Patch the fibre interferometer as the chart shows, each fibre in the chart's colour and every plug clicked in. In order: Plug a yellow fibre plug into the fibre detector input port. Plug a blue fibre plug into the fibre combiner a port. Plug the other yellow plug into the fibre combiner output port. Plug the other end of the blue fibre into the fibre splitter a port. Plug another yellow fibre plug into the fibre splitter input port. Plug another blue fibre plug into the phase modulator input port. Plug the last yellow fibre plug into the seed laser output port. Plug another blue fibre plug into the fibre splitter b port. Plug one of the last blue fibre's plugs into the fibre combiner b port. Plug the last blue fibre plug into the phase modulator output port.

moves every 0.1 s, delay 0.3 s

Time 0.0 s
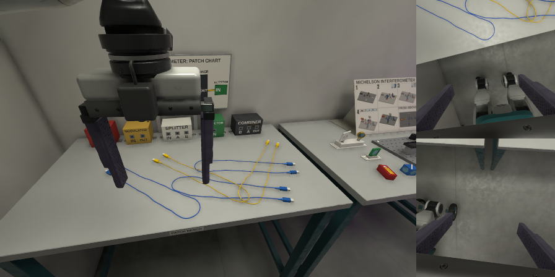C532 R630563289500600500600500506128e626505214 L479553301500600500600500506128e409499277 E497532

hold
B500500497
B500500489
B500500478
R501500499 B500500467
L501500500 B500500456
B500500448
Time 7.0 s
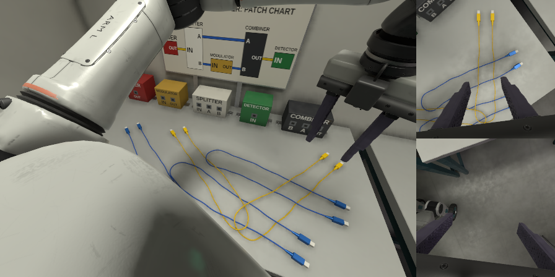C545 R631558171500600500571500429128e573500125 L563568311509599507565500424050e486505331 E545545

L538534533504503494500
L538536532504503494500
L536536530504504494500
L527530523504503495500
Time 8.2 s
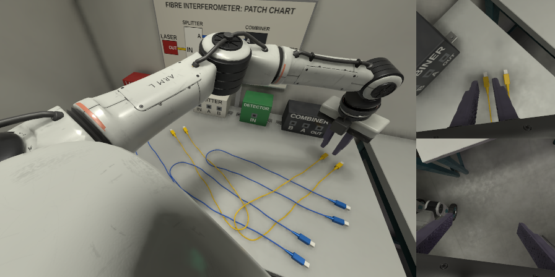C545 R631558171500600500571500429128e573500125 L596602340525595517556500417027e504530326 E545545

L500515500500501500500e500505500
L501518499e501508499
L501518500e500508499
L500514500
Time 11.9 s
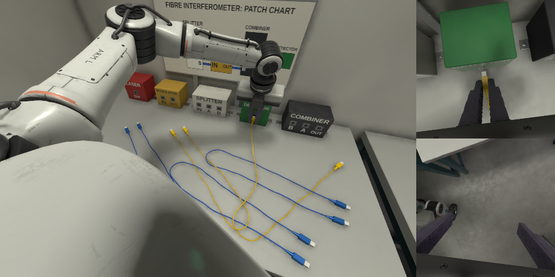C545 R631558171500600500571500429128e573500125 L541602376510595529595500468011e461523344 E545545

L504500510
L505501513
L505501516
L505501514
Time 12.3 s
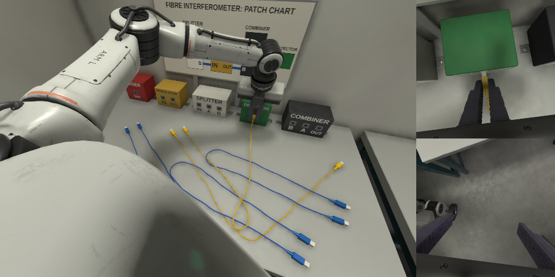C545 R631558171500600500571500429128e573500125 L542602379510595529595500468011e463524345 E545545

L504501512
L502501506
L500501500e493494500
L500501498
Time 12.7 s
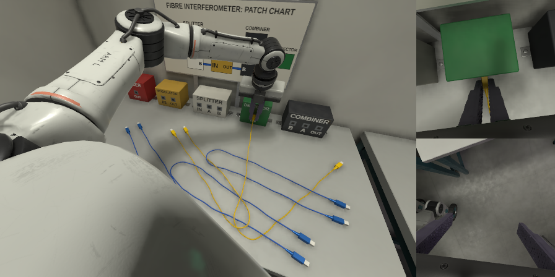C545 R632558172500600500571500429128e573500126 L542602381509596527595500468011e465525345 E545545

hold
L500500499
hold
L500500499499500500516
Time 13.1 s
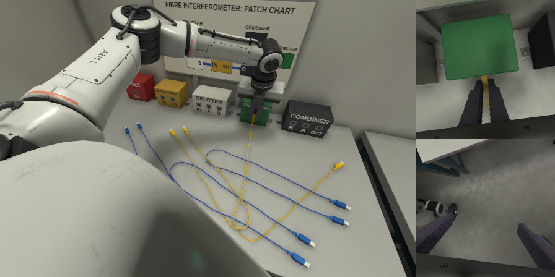C545 R631558171500600500571500429128e573500125 L542602380510595530595500468011e463523344 E545545

hold
hold
hold
hold
hold
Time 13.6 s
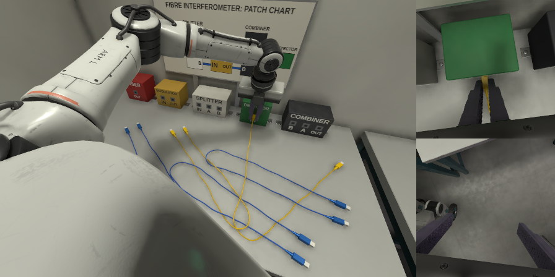C545 R631558171500600500571500429128e573500125 L542602380510595529595499468011e463523344 E545545

L499499500
L499493498
L499487495501501500500
L502484489501504500500
L506483481500509500500
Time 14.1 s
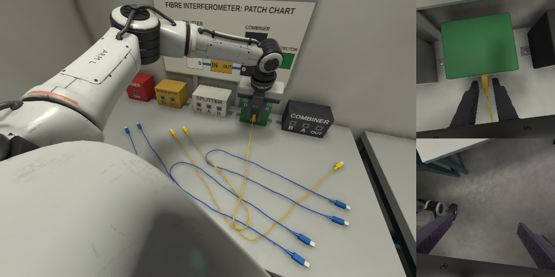C545 R631558171500600500571500429128e573500125 L542602379510595529595500468027e463523344 E545545

L516488467501519500500
L525495454502529499500
L530500447502534499500e505498499
L530503446501536499500e509497498
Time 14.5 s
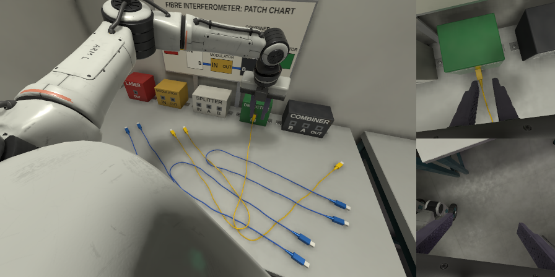C545 R631558171500600500571500429128e573500125 L544595373514595529591500458027e461520344 E545545

L531504447501536498500
L531503447501535498500
L531503446500536498500
L531503446500536497500e522506496
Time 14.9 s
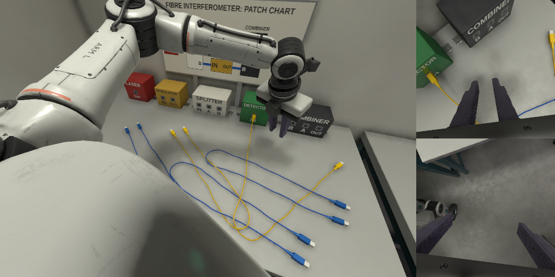C545 R631558171500600500571500429128e573500125 L557595349528594520557500418027e463519343 E545545

L531504447500536497500
L531504447499536497500
L531506448499535497500
L529508451499533498500e534515487
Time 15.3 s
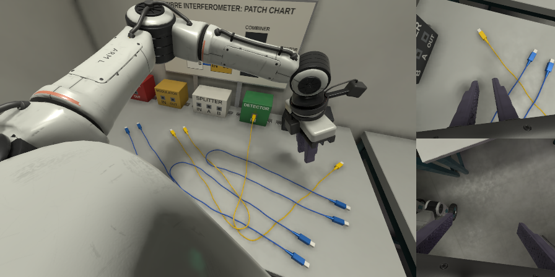C545 R631558171500600500571500429128e573500125 L573597322539592500498501400027e475523341 E545545

L521509462499525498500
L513508477500516498500
L506506490500507499500
L501504498
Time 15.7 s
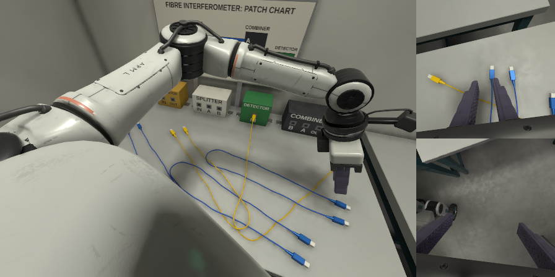C545 R631558171500600500571500429128e573500125 L585600301536591480452499412027e489530337 E545545

hold
hold
hold
L500508500
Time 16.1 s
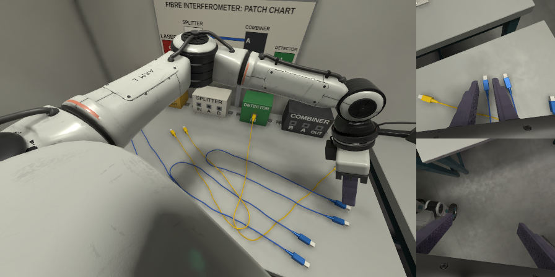C545 R631558171500600500571500429128e573500125 L586602299536591477447500415027e491532335 E545545

L500515500
L500518500
L500517500
L500514500
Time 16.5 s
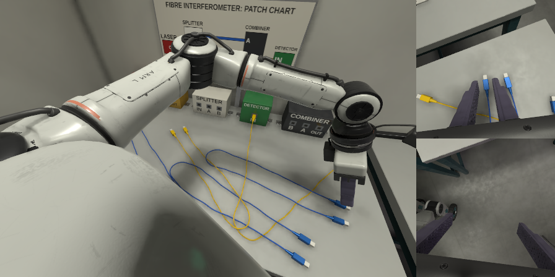C545 R631558171500600500571500429128e573500125 L586604299536591477447500415027e491532336 E545545

L500510500500501500473
L500505500
hold
L500500500
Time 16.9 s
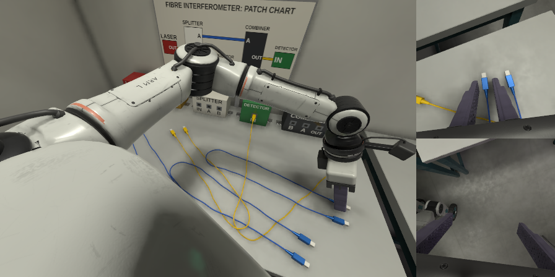C545 R631558171500600500571500429128e573500125 L586611299535591477446500416027e491537335 E545545

hold
hold
hold
hold
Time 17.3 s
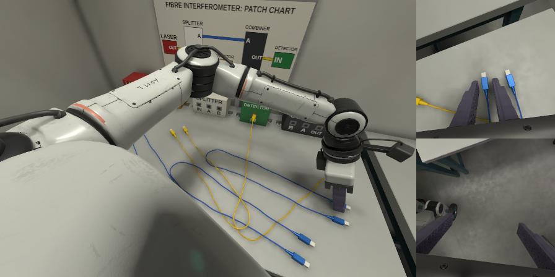C545 R631558171500600500571500429128e573500125 L586612299535591477446500416026e491537335 E545545

L500499500
L500492500
L500483501500499500500e497487501
L500478505500495500500
L500477511500489500500
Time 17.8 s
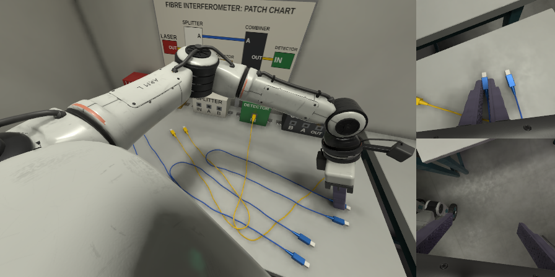C545 R631558171500600500571500429128e573500125 L586611299535591477446500416011e491537335 E545545

L499482524500477500500
L497489536500466500500
L497495541500461500500
L498497543500458500500e497483499
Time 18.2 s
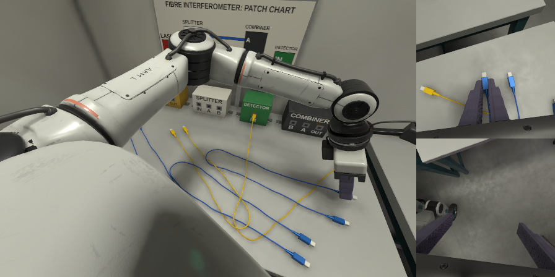C545 R631557171500600500571500429128e573500125 L586601305539591485464500407011e488529337 E545545

L498498544500457500500e505484495
L497498544500457500500e510489493
L497498544500457500500e514493491
L498498545500458500500e518497489
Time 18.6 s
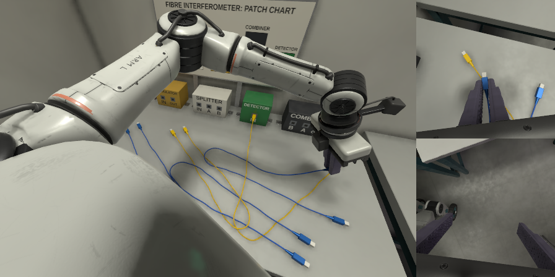C545 R631558171500600500571500429128e573500125 L585599324541591511526500403011e486523337 E545545

L499501547500458500500e522503487
L499503547500460500500e525507485
L501506539501470500500
L502507529501482500500
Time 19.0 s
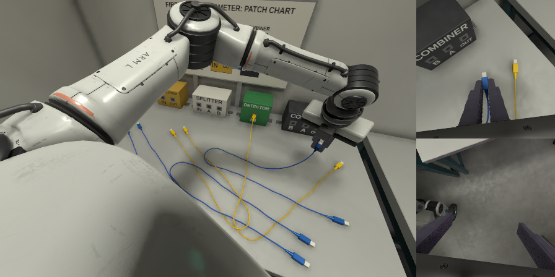C545 R631558171500600500571500429128e573500125 L584599344526591533580500439011e494522332 E545545

L502506516501492500500
L502503506
L501501502
hold
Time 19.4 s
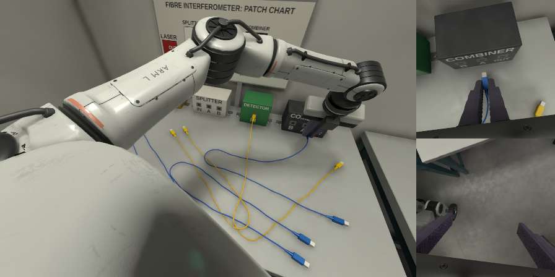C545 R631558171500600500571500429128e573500125 L584601357513591540594500467011e501525328 E545545

hold
hold
L501500504
L503500509
L503500509
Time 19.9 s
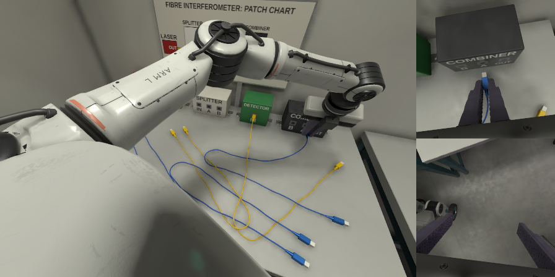C545 R631558171500600500571500429128e573500125 L585602358514591540595500467011e502526327 E545545

L503500508
L503499507
L503500507
L503500508
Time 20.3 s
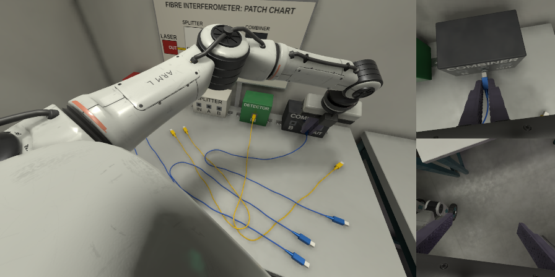C545 R631558171500600500571500429128e573500125 L585602361513591540595500467011e503528326 E545545

L503500509
L504500512
L505500514501500499500
L504500513
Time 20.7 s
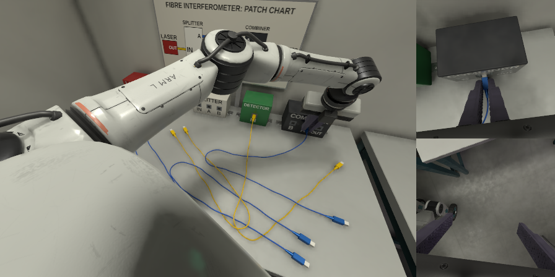C545 R631558171500600500571500429128e573500125 L587602364513591540595500467011e504529325 E545545

hold
L501500505
L499500499
L499500498
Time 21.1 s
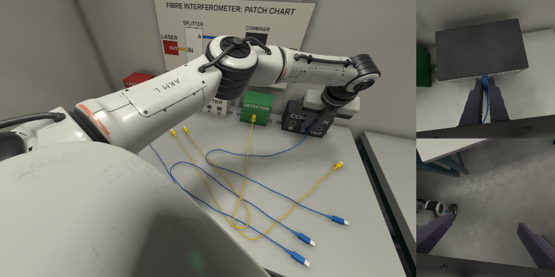C545 R632558172500600500571500429128e573500126 L588602366513592538595500468011e507531324 E545545

L499500498
hold
hold
L499500498499499500516
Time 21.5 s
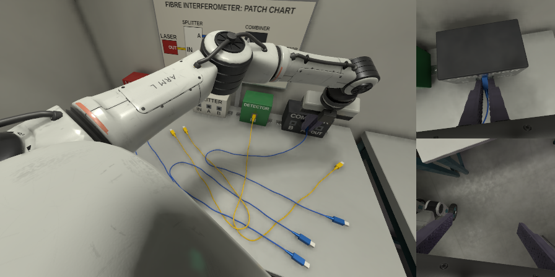C545 R631558171500600500571500429128e573500125 L587602365514590540595500467011e504530325 E545545

hold
hold
L499500498500500501500
hold
hold
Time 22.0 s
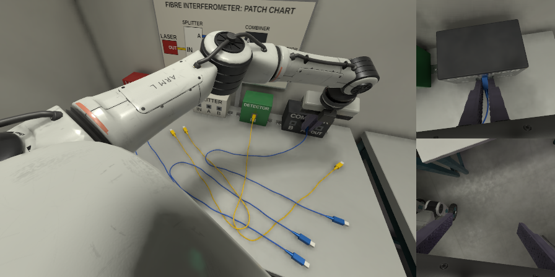C545 R631558171500600500571500429128e573500125 L587602365514591540595499468023e504530325 E545545

L500499499
L499493497
L499486495500501500500
L501483490500504500500e494486502
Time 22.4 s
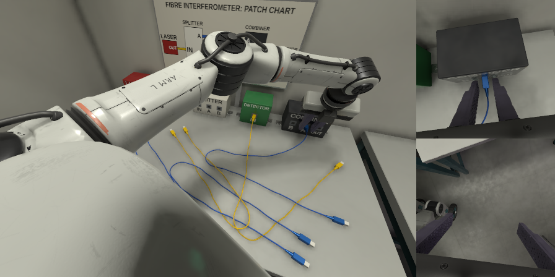C545 R631558171500600500571500429128e573500125 L587602364513591540595500468027e504530325 E545545

L505485481501508499500e495483502
L515492466502518499500
L524501451503527498500
L528508445503532497500
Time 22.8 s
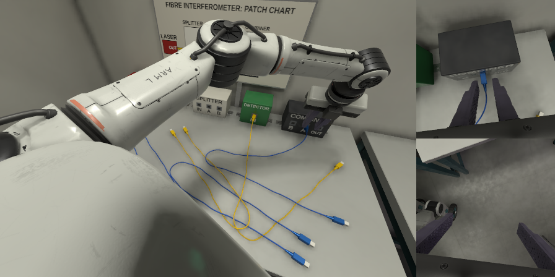C545 R631558171500600500571500429128e573500125 L588595359517590540592500462027e502524326 E545545

L528512447503532497500e503504499
L521514460502524498500
L513512474501515499500
L506508488500507499500
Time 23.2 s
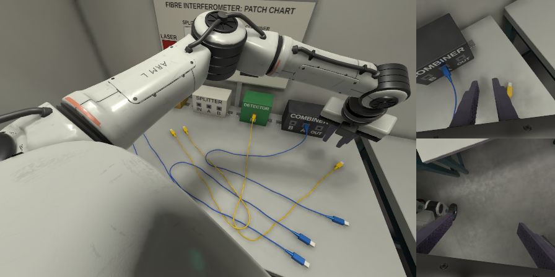C545 R631558171500600500571500429128e573500125 L598597340534588534570500429027e501523327 E545545

L502504497
hold
hold
hold
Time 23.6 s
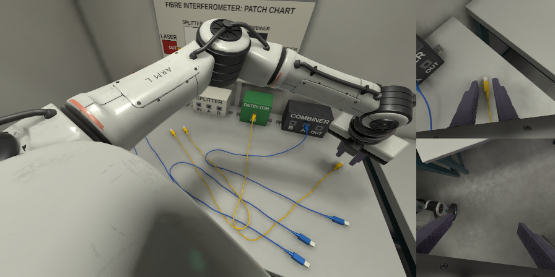C545 R631558171500600500571500429128e573500125 L603601330542586528555500416027e503526326 E545545

L499508500
L500516501
L500518501
L500517500
L500514500
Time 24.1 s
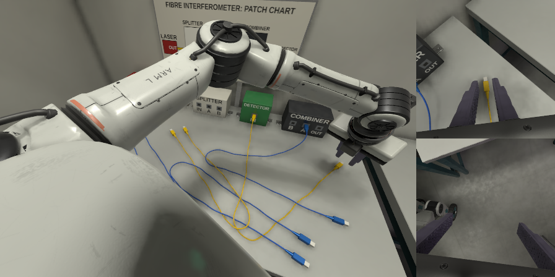C545 R631558171500600500571500429128e573500125 L603603330542586528555500417027e503527326 E545545

L500509500500500500473
L500505500
hold
hold
